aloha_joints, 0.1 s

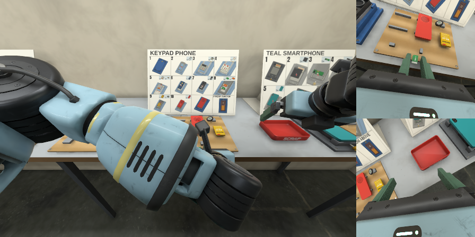R joints 152 63 -90 125 -107 94 78, 541 -317 109, 58 -20 -79, -32 -95 0, 110. L joints 147 -2 -105 113 -129 93 118, 516 -70 13, 82 0 -57, 0 -100 0, 25. Torso joints 208. Base. Head 0 35. Camera 263 0 315, 82 0 -58, 0 -100 0
[2.568, -0.030, -1.827, 1.970, -2.245, 1.631, 2.066, 0.23, 2.652, 1.099, -1.575, 2.186, -1.868, 1.637, 1.368, 1.00, 0.208, 0.000, 0.000, 0.000, 0.001, 0.615]

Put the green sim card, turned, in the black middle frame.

[2.566, -0.027, -1.826, 1.974, -2.249, 1.629, 2.071, 0.11, 2.652, 1.098, -1.575, 2.186, -1.868, 1.637, 1.368, 1.00, 0.208, 0.000, 0.000, 0.000, -0.001, 0.616]
